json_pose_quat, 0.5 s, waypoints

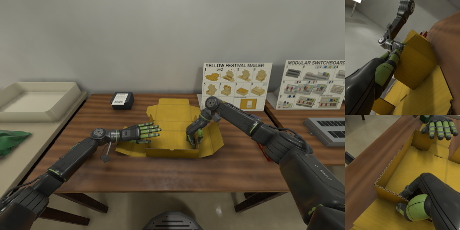R 448 -117 25, -42 -16 -89, -5 99 -15, 0, tips 16 40 124, 21 52 126, 1 53 125, -12 44 120, -27 49 109. L 485 131 23, 33 -60 -73, 7 78 -62, 27, tips 51 -107 71, 27 -143 97, 4 -154 102, -17 -142 101, -39 -121 88. Base. Head 0 45. Camera 102 1 585, 71 0 -71, 0 -100 0
{"right": {"position": [0.448, -0.117, 0.025], "rotation": [0.215, 0.006, -0.973, 0.079], "gripper": 0.000, "thumb": [0.016, 0.040, 0.124], "index": [0.021, 0.052, 0.126], "middle": [0.001, 0.053, 0.125], "ring": [-0.012, 0.044, 0.120], "little": [-0.027, 0.049, 0.109]}, "left": {"position": [0.485, 0.131, 0.023], "rotation": [0.167, -0.024, 0.929, -0.329], "gripper": 0.027, "thumb": [0.051, -0.107, 0.071], "index": [0.027, -0.143, 0.097], "middle": [0.004, -0.154, 0.102], "ring": [-0.017, -0.142, 0.101], "little": [-0.039, -0.121, 0.088]}, "base": [0.000, 0.000, 0.000], "head": [-0.001, 0.785]}

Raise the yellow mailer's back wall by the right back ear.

{"right": {"position": [0.447, -0.118, 0.020], "rotation": [0.213, 0.006, -0.973, 0.083], "thumb": [0.022, 0.080, 0.099], "index": [0.018, 0.027, 0.113], "middle": [0.005, 0.040, 0.118], "ring": [-0.011, 0.042, 0.119], "little": [-0.027, 0.050, 0.109]}, "left": {"position": [0.484, 0.131, 0.007], "rotation": [0.166, -0.024, 0.934, -0.315], "gripper": 0.031, "thumb": [0.056, -0.103, 0.075], "middle": [0.004, -0.153, 0.103], "ring": [-0.017, -0.145, 0.097], "little": [-0.040, -0.123, 0.085]}, "head": [-0.005, 0.783]}
